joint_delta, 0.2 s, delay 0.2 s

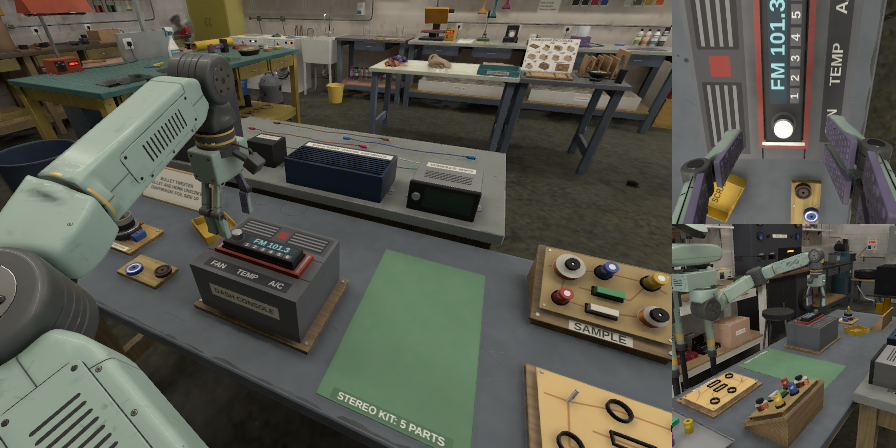R joints -81 108 75 76 77 107 97, 655 377 208, 2 2 -100, -100 9 -2, 69. Torso joints 601. Base. Camera 240 28 545, 77 26 -58, 32 -95 0

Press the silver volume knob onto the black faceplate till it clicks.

R403528437655525418436500 B500500500
